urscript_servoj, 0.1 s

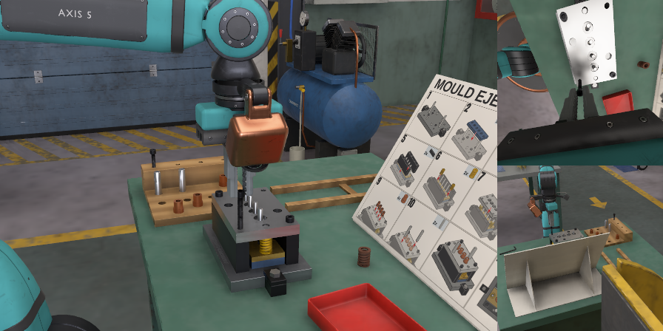R joints 13 -30 125 0 85 76, 349 -67 150, 0 0 -100, 100 2 0, 11. Camera 171 -744 431, 26 91 -34, 96 -27 -1
servoj([0.2271, -0.5188, 2.1818, -0.0040, 1.4764, 1.3227])
rq_move(229)

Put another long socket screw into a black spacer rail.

servoj([0.2272, -0.5195, 2.1963, -0.0040, 1.4625, 1.3225])
rq_move(254)
